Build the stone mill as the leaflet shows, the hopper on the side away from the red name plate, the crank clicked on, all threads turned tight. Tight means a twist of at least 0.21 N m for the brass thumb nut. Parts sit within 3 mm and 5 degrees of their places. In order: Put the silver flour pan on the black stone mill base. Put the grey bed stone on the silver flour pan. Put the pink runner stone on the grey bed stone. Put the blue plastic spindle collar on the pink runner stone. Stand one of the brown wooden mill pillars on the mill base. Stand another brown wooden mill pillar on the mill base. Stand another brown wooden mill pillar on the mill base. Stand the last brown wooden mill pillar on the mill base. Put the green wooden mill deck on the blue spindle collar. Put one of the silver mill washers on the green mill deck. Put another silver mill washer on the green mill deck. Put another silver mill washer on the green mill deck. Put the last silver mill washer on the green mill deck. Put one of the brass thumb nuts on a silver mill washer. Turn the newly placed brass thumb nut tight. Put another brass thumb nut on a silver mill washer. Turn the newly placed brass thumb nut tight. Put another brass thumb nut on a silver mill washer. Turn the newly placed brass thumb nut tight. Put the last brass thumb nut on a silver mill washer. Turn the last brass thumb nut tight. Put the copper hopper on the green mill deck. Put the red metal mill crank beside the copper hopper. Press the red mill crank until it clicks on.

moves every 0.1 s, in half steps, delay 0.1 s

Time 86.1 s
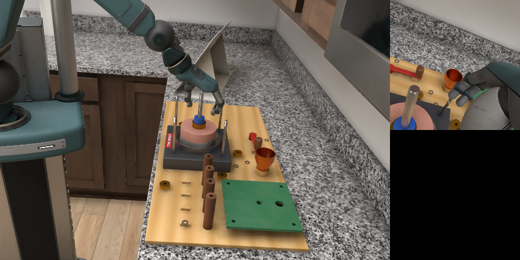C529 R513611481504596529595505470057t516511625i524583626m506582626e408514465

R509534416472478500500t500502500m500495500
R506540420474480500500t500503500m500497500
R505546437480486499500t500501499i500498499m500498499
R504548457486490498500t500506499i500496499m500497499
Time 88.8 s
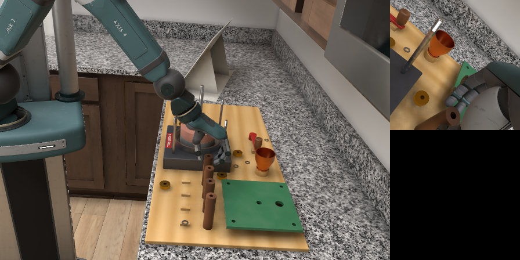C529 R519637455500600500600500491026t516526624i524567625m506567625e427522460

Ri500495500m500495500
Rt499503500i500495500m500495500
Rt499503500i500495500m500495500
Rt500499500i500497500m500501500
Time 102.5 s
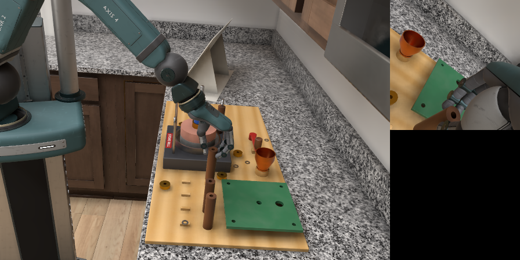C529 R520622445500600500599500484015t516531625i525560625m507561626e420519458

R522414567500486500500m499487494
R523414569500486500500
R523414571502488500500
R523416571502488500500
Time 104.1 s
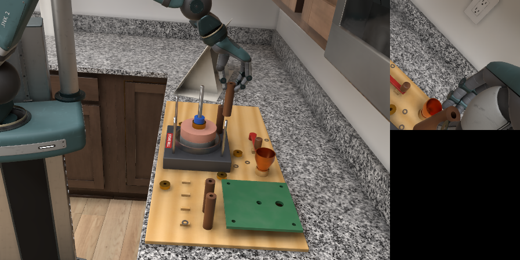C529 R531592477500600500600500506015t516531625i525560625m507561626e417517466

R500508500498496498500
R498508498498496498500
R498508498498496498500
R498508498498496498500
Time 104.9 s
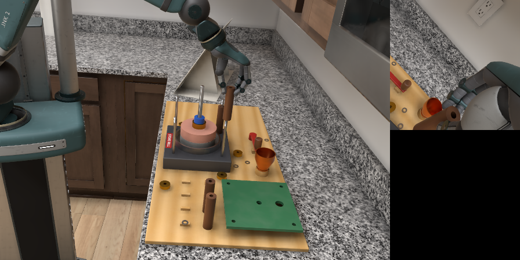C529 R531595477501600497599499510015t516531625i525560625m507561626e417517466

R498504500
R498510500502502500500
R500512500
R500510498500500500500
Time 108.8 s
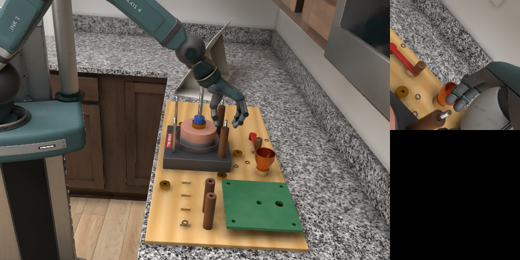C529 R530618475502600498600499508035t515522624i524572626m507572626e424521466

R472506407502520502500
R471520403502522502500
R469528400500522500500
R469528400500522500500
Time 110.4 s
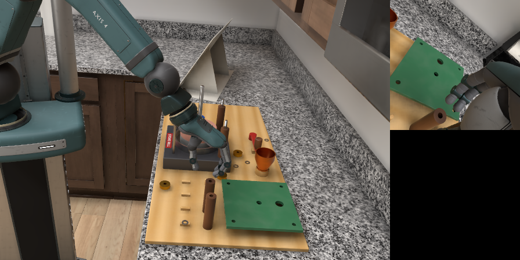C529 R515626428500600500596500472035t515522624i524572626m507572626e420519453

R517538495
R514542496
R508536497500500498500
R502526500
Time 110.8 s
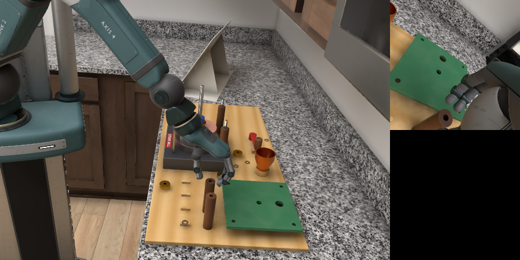C529 R518633428500600500596501472035t515522624i524572626m507572626e426523451

R498514500
hold
hold
hold
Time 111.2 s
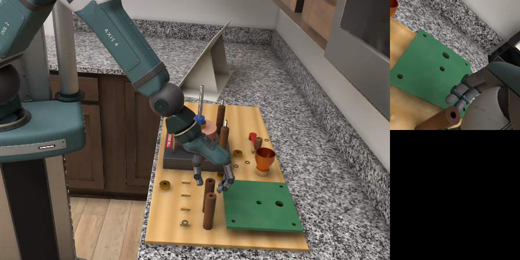C529 R519637427501600500596499472035t515522624i524572626m507572626e428524450

Rt500505500i499494500m500494500
hold
Rt500505500i500494500m500494500
Rt500504500i500494500m500494500
Rt500504500i500494500m500494500
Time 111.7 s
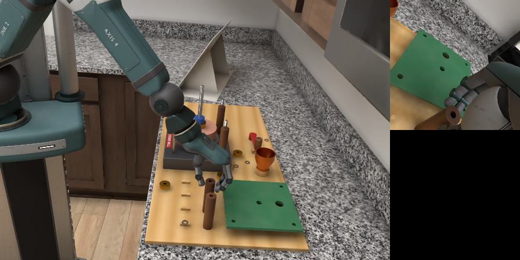C529 R519637427501600500596499472024t515527624i524566626m507566626e428524450

Rt500504500i500494499m500494499
Rt500499500i500493499m499498499
Rt500505499i500497499m499497499
Rt501513496i499495498m499494497
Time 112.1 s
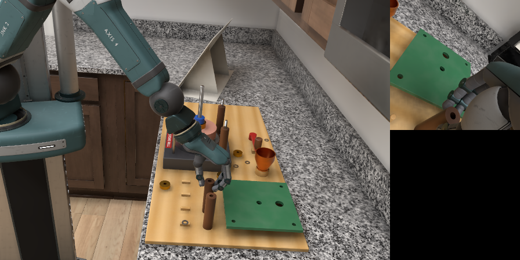C529 R519637427501600500596499472018t515527625i524559626m506561626e428524450

R500500500t502518495i498495498m500493497
Rt502516495
Ri498492498m500493498
hold
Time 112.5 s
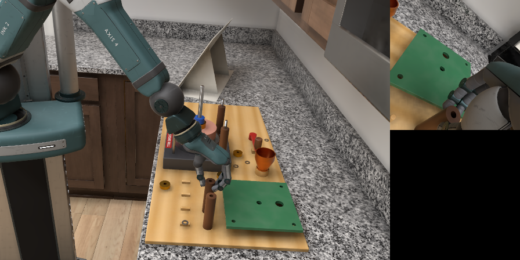C529 R519637427501600500596500472015t515530624i524561625m506560625e428524450

Ri499491497m500492497
Rt501515496
R500494500i498491497
R500484500t502517495
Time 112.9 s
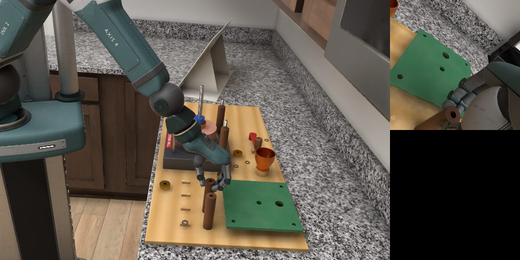C529 R519637427501600500596499472015t515530624i524560625m507560625e428524450

R500474500
R500464500i498491497m499492496
R498446502t502518494
R497422507m499491496
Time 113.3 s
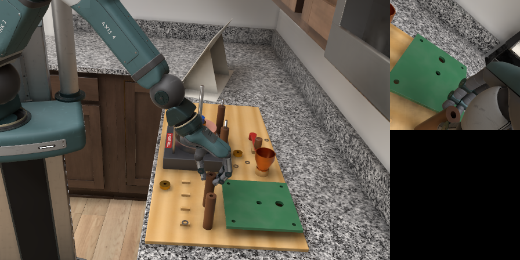C529 R519631427501600500596500472015t515530624i524560626m506560625e425522451

R493408521500496500500t502519494i498490497
R488408542500492500500i498490496
R483420563500488502500t502519494
R478438582500484502500t502520493i498489496
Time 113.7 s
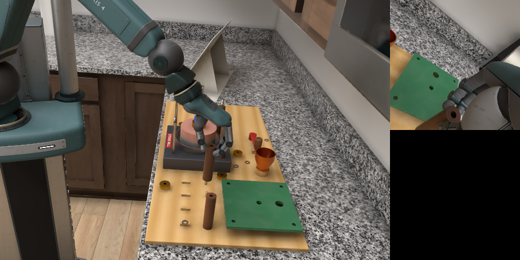C529 R517612434501600500597499475014t515530624i524560625m506560625e415517455

R474454593500482500500
R473464599500480500500
R473470603500478500500
R474470607500478500500
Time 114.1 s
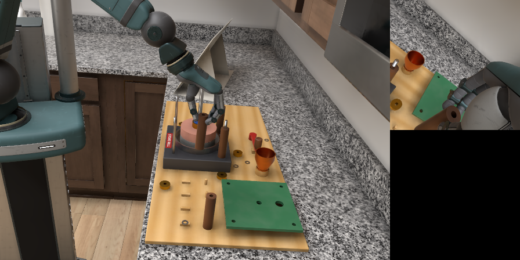C529 R511603452501600500599499489014t515531624i524560625m506560625e404512461

R474470607502478502500
R472470607502478502500
R472470607502476500500
R472470607500476500500
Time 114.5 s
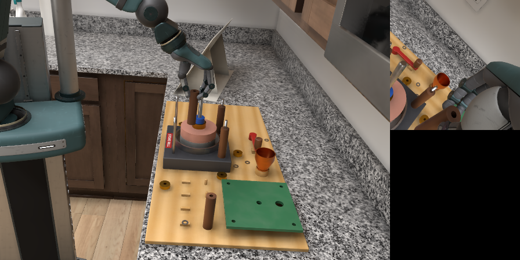C529 R506596473501600500600499505014t515531624i524560625m506560625e396511464

R472470607500476500500
R472470609502476502500
R472474609502476502500
R471478605502476500500
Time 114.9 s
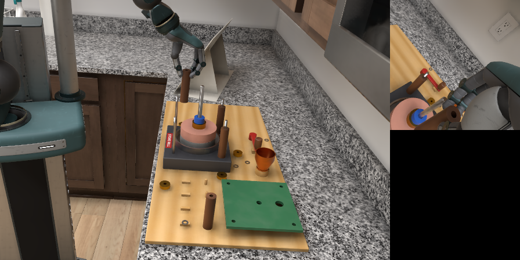C529 R501591492500600500598500520014t515531624i524560625m506560625e391510465

R476492593502478500500
R479510576502482500500
R488522552
R492524529500494500500
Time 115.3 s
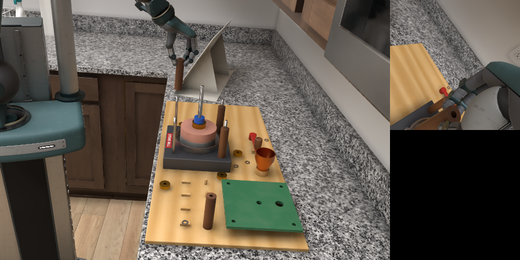C529 R495590511501600500593499536014t515531624i524560625m506560625e391510467

R496516513500498500500
R499508504
hold
R498500500500500500500
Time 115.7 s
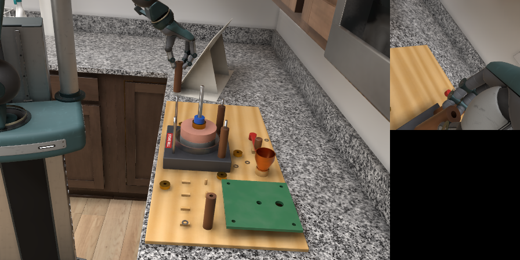C529 R495592514500600500593499537014t515531624i524560625m506560625e392510468

hold
R498504500
R500512498502500498500
R500516498501500496500
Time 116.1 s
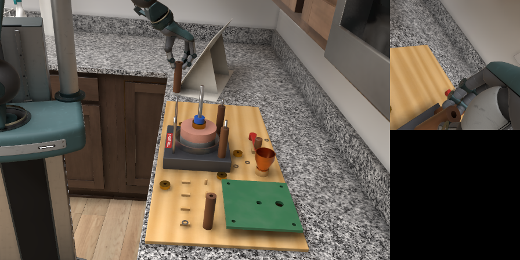C529 R495593514501600501593499537014t515531624i524560625m506560625e392510468

R498518498501500496500
R498516498
R500514500
R500508500
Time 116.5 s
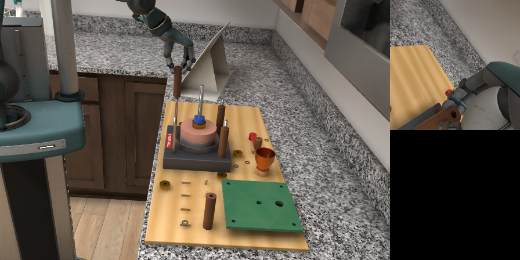C529 R495597513503600501593497537014t515531624i524560625m506560625e392510468

R500504500
hold
hold
R500512500
R500530500
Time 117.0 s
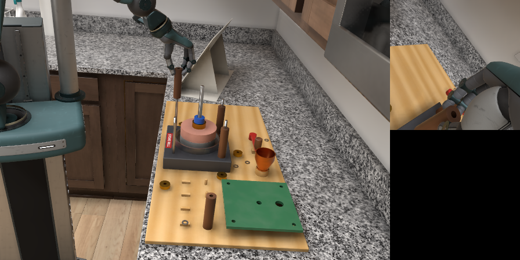C529 R495598513503600501593497537014t515531624i524560625m506560625e393510468

R500554500
R500570500
R500580500i497488495
R498580498
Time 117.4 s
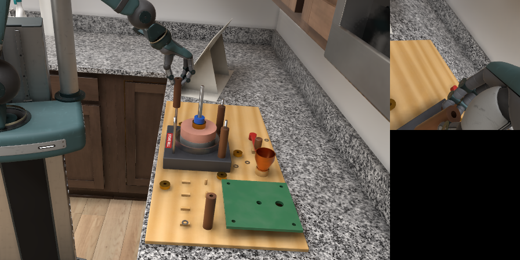C529 R495606513503600501593497537014t515531624i524560625m506560625e397511470

R498572498
R500560500
R500544500
R500526500
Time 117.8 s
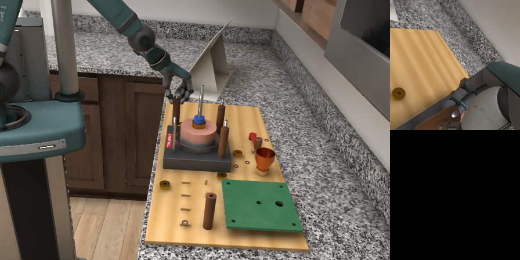C529 R495623513503600501593497537014t515531624i523560625m506560625e406514473

R498512500
hold
hold
hold
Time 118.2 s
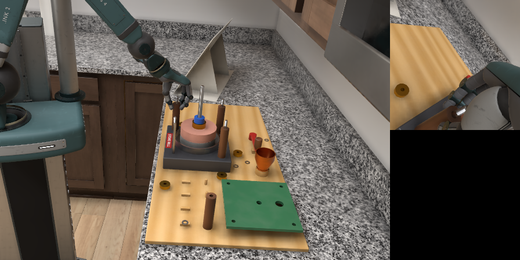C529 R495627513503600501593497537014t514531624i523560625m506560625e408514474

Rt501510497i499494498m500495498
Rt500501500i500499500m500499500
Rt500498500i500502500m500502500
Rt500496500i500504500m500504500
Rt500492500i500510500m500511500
Rt501492500i500511500m500512500
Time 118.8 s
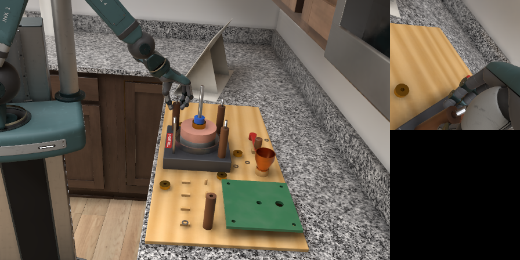C529 R495627513503600501593497537019t514528624i523563625m506562626e408514474

Rt501496500i500507500m501507500
Ri500502500
Rm501499500
hold
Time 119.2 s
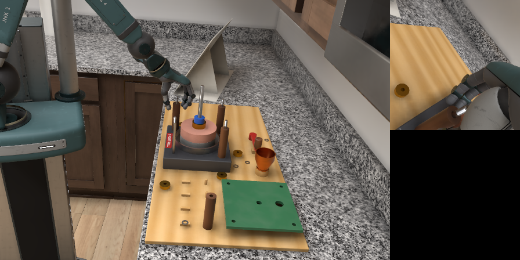C529 R495627513503600501593497537035t515522624i523572625m507572626e408514474

R500492498
R500478498
R500452500
R500422500
R500402500
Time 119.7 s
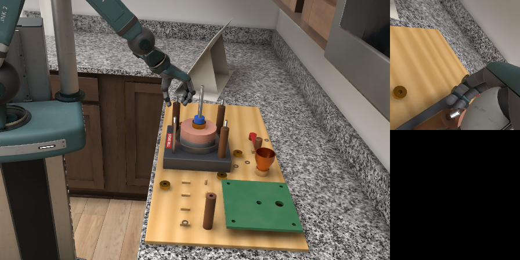C529 R495622513503600501593497537035t515522624i523572625m507572626e405513473

R500394498
R502398488500504500500
R507408467500508500500
R513438439500514500500
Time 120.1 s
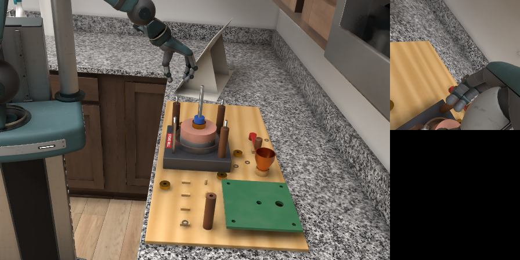C529 R495603513503600501593497537035t515522624i523572625m507572626e394510468

R517478414500520502500
R521512402500524502500
R523532395498524502500
R522540393498524500500
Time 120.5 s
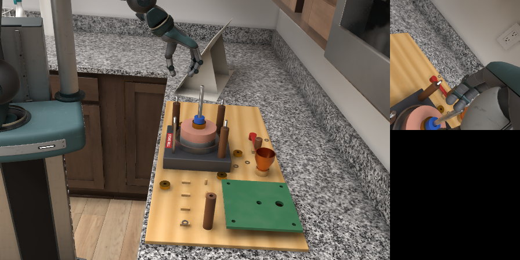C529 R498594497503600501597497524035t515522624i523572625m507572626e390510466

R522542393498524500500
R522540391500524500500
R522542391498524500500
R522542391498524500500
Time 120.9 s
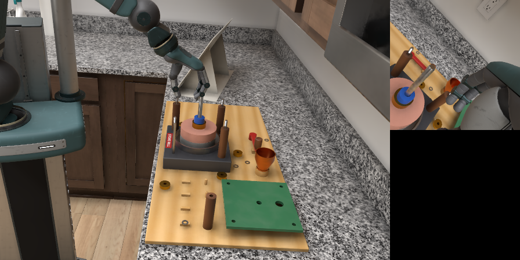C529 R502602476502600501600498506035t515522624i523572625m507572626e394510464

R522542391500524500500
R522542391500524500500
R520542392498522500500
R520542392498522500500
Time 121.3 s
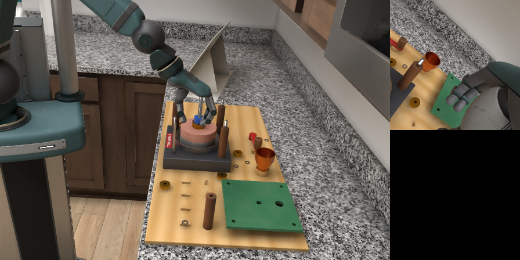C529 R507610455501600501599499489035t515522624i523572625m507572626e402512462

R520540392498520500500
R520540394498520502500
R521540396500520500500
R518536406500518500500
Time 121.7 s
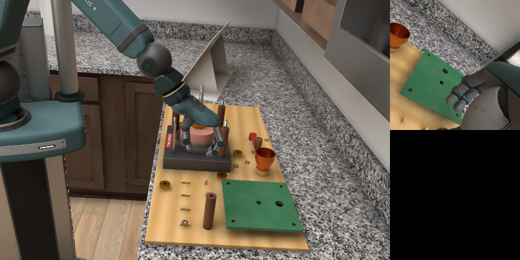C529 R511619434500600500597500474035t515522624i523572625m507572626e412516456

R512530421498512500500
R507522442498508500500
R504514461500506500500
R503508477500504498500
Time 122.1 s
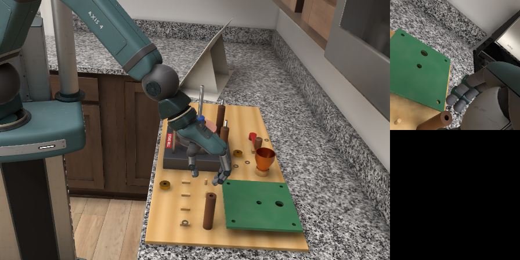C529 R515625418500600500594500465035t515522624i523572625m507572626e420520449

hold
hold
hold
R507512495
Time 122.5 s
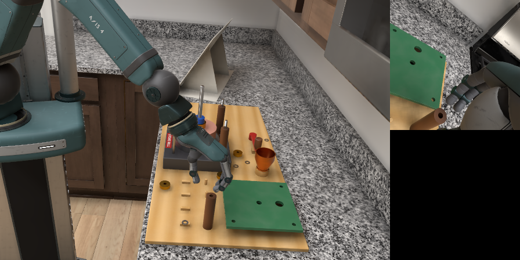C529 R515626415500600500593500463035t515522624i523572625m507572626e421521448

R515524492
R517538493
R515542494
R508536497
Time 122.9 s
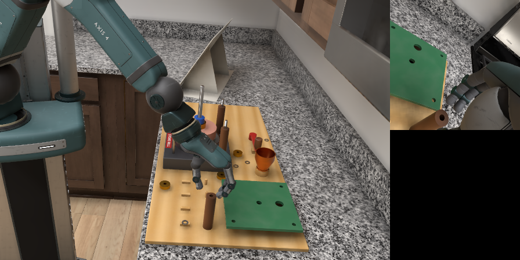C529 R518630414500600500593500463035t515522624i523572625m507572626e425523447

R502526498500500500500
hold
R500504500
hold
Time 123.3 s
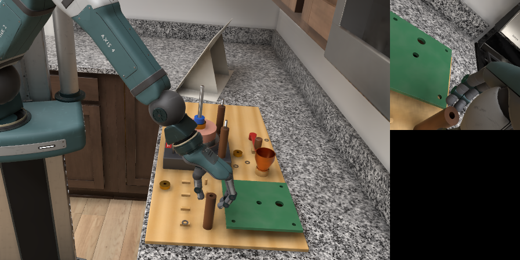C529 R519636413500600500593500463035t515522624i523572625m507572626e429526445

hold
Rt500504501i500495500m500494500
hold
Rt500504500i500495500m500494500
Rt500506500i500495500m500494500
